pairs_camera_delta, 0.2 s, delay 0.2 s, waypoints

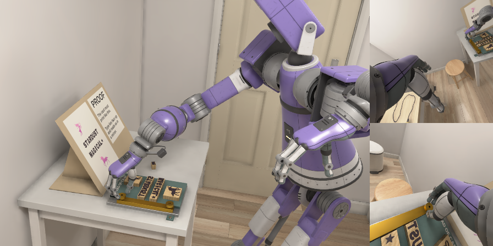R -204 227 1181, -8 91 41, -85 15 -50, 22, tips 12 29 124, 24 65 125, 7 66 125, -10 43 56. L 251 104 765, -8 91 40, 99 1 17, 96, tips 15 12 123, 21 -106 124, 4 -106 125, -13 -107 122. Base. Camera 747, 8 -91 -40

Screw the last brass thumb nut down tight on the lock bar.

R: position x=+23 y=-43 z=+3 rotation rx=+0.4 ry=-5.9 rz=-2.5 grip=+12 thumb thumb_x=+3 thumb_y=-7 thumb_z=+0 index index_x=-1 index_y=+6 index_z=+0 middle middle_x=+0 middle_y=+5 middle_z=+0 ring ring_x=+0 ring_y=-3 ring_z=+9 | L: position x=+1 y=+0 z=+1 rotation rx=+0.0 ry=+0.0 rz=-0.2 index index_x=+0 index_y=+0 index_z=+0 middle middle_x=+0 middle_y=+0 middle_z=+0 | base forward=+0 left=+1 turn_left=+0.0
